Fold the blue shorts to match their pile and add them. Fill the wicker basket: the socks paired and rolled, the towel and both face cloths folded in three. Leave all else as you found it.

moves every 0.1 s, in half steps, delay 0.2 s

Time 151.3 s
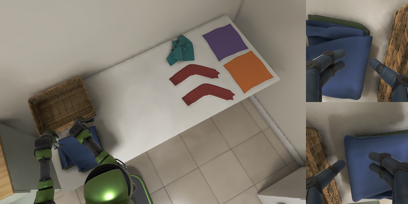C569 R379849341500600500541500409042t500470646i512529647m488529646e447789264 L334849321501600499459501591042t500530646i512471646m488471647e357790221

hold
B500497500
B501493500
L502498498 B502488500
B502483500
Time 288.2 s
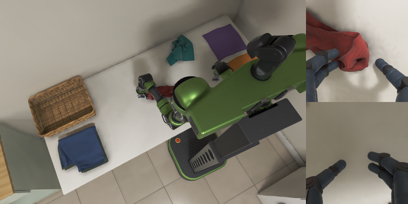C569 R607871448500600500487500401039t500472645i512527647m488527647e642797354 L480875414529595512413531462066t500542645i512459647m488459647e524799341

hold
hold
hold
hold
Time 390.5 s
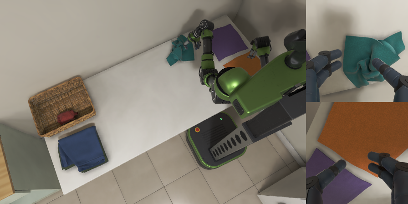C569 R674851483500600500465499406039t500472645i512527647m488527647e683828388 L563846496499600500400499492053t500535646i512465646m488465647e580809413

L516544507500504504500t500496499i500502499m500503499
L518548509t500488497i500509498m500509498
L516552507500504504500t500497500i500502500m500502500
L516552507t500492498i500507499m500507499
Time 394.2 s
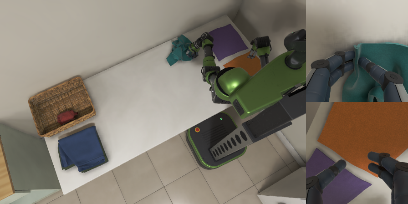C569 R674851483500600500465500406039t500472645i512527647m488527647e683828388 L567882500493600500400493498004t500511646i512489647m488489647e584806416

Li500506500m500506500
Li500507499m500507499
Li500508499m500507499
Lt500492497i500507497m500506497
Lt500480490i500515492m500515492
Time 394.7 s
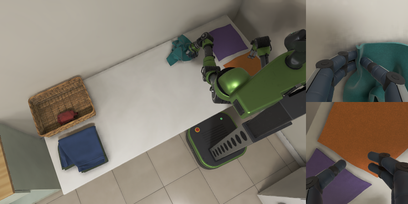C569 R674851483500600500465499406039t500472645i512527647m488527647e683828388 L567882500493600500400493498003t500514646i512494648m488493648e584806416

Lt500469482i500523486m500524486
Lt500467479i500526484m500526484
L500498492t500467480m500526485
L505492486500500498500
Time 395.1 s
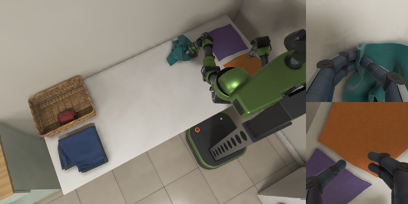C569 R674851483500600500465499406039t500472645i512527647m488527647e683828388 L567882500493600500400493498001t500513645i512495647m488494647e584806416

L511484483500500496500i500525485
L515478479500500494500
L520472473500500492500
L522472467500500492500
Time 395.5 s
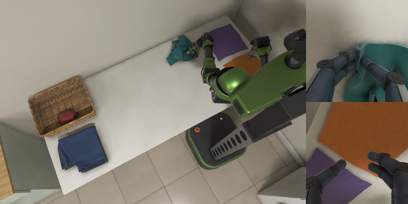C569 R674851483500600499465499406039t500472645i512527647m488527647e683828388 L568881498495600500400495498000t500512645i512496647m488495647e584808414

L526478459500502492500
L531486454498504494500
L533492448498508498500
L533494444500508500500
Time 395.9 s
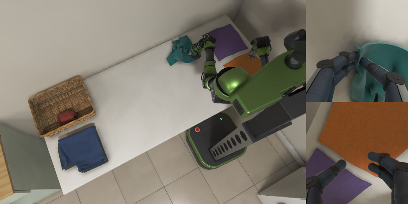C569 R674851483500600499465499406039t500472645i512527647m488527647e683828388 L573876492499600500400499499000t500512645i512496646m488495647e584813407

L533496442500510500500
L531496440500510500500
L529498440500510500500
L527498439500510500500
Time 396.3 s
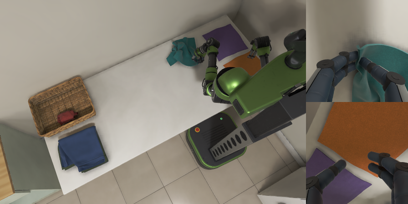C569 R674851483500600499465499406039t500472645i512527647m488527647e683828388 L579875483500600500400500504000t500512645i512496646m488495647e585819397

L523500439500514500500
L517500439498518498500
L510500434498520498500
L502498432500522500500
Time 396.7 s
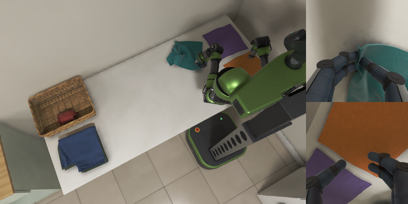C569 R674851483500600499465499406039t500472645i512527647m488527647e683828388 L583875472499600501401499511000t500512645i512496646m488495647e586823386

L496498432500522500500
L492500431500522500500
L488500435500522500500
L483500439500524500500
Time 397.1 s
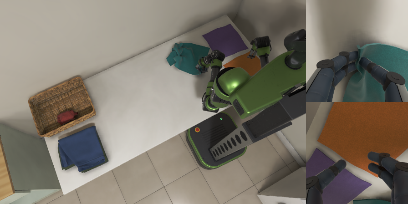C569 R674851483500600499465499406039t500472645i512527647m488527647e683828388 L584875461500600500403500524000t500512645i512496646m488495647e584827374

L477500443500526500500
L473500446500528500500
L469500450500528500500
L466498454500526500500
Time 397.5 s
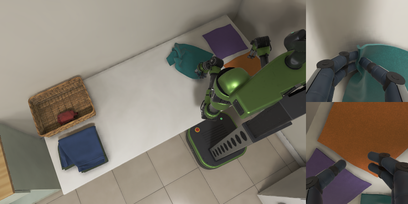C569 R674851483500600500465499406039t500472645i512527647m488527647e683828388 L581875450500600500408500538000t500512645i512496646m488495647e581829360

L468500460500522500500
L472500466500518500500
L477500475500514500500
L483498481500510500500
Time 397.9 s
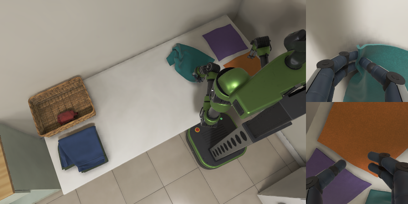C569 R674851483500600500465499406039t500472645i512527647m488527647e683828388 L575875442500600500415500552000t500512645i512496646m488495647e579829349

hold
L496498494502504502500
hold
hold
